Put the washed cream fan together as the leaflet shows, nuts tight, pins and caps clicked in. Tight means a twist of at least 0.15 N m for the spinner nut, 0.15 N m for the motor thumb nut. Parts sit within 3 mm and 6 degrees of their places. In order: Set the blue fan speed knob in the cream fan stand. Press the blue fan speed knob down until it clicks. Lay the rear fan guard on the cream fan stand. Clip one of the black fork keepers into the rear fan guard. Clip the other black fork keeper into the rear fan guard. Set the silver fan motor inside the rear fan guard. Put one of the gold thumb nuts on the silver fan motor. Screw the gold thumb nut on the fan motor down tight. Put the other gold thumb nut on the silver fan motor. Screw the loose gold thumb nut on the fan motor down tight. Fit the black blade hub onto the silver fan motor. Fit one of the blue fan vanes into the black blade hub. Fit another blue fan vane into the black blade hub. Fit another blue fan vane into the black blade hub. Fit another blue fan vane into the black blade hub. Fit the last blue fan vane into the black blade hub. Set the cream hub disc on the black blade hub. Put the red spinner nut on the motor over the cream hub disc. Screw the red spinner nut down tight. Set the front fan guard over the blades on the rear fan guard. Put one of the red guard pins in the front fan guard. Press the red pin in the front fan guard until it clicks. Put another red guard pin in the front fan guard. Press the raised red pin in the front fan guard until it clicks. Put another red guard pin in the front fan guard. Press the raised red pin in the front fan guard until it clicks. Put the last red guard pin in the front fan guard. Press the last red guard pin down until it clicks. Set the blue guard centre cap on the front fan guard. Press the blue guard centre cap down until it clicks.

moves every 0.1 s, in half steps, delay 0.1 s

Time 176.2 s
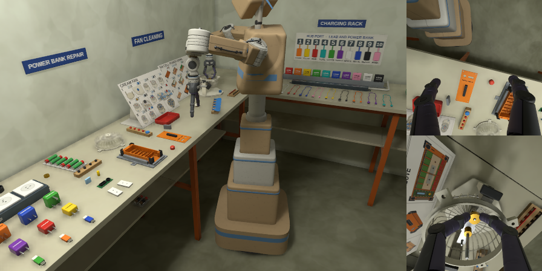C527 R505656810500600500600500499014t500486644i500517646e544566776 L482636590500600500481500402126t500575646i500426647e493545541

Ri500457471
hold
R503496495
hold
R503496495
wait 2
R503496495501514503500
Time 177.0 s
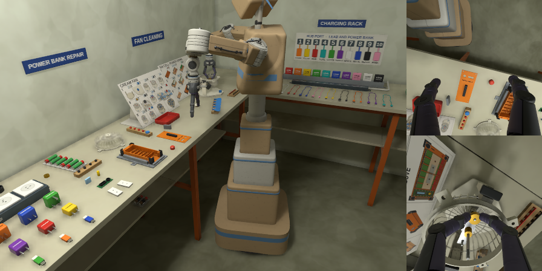C527 R505656810500600500600500499014t500486644i500517646e544566776 L482636590500600500481500402126t500575646i500426647e493545541

R503496495501526503500
R503496495500532500500
R503498495500534500500
R501498494500534500500
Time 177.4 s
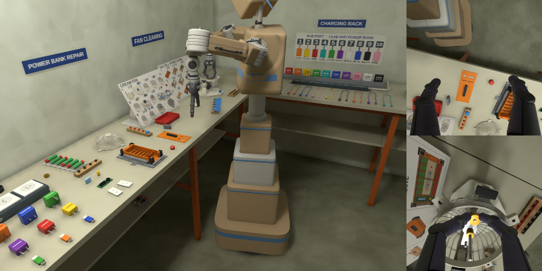C527 R505656810500600500599500484012t500487644i500516646e544567777 L482636590500600500481500402126t500575646i500426647e493545541

R503498495500532500500
R500498496500534500500
R500496496502534501500
R501496494502534501500t500519489i500472482
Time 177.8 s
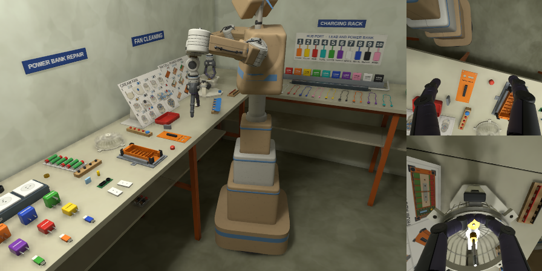C527 R505656810500600500593500464000t500492642i500508643e544568776 L482636590500600500481500402126t500575646i500426647e493545541

R504496493500530500500t500517491i500475485
R503496495499520502500t500497502i500501502
Rt500505498i500489496
Rt500511495i500482491
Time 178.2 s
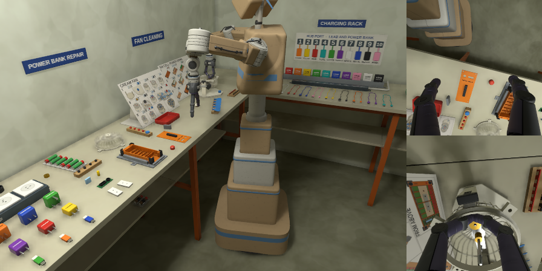C527 R505656810500600500583500444000t500494642i500504641e544568777 L482636590500600500481500402126t500575646i500426647e493545541

R501500494500500500500t500494504i500510505
R501498494t500492504i500511505
R500494496t500491504
R502490497t500492503i500512505
